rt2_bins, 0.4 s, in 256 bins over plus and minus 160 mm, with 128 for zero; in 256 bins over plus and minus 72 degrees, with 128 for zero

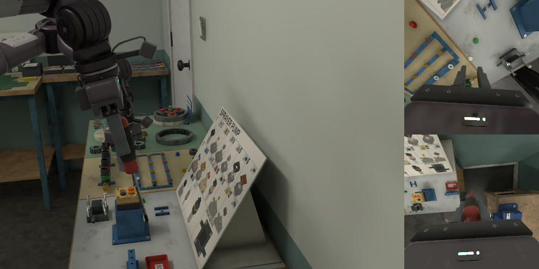R 483 -271 367, 21 0 -98, 7 -100 2, 29. L 449 271 103, 1 -1 -100, -64 -77 0, 26. Base. Camera 539 -1042 646, 10 94 -33, 99 -11 -3

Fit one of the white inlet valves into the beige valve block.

0 128 128 128 128 128 128 255 127 135 92 128 129 133 195 128 128 128
